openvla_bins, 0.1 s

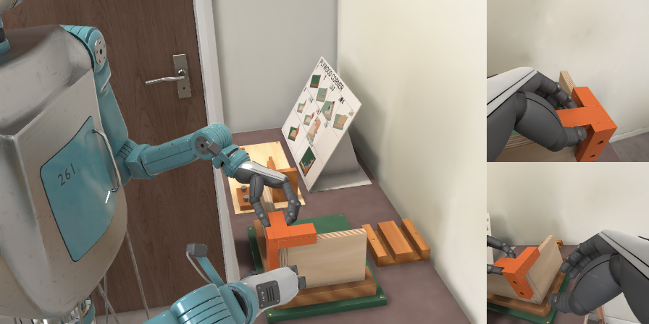R 40 191 886, -6 10 99, 99 -13 7, 34, tips 15 22 125, 21 71 125, 4 71 125. L 67 118 1062, 16 93 -33, -99 13 -9, 25, tips 16 -27 124, 22 -66 125, 4 -67 125. Base. Camera 816, -8 -86 -50

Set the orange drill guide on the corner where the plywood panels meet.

128 128 128 128 128 128 89 128 128 128 128 128 128 128 128 128 128 129 129 126 129 128 26 128 128 128 128 128 128 128 128 128 128 128 128
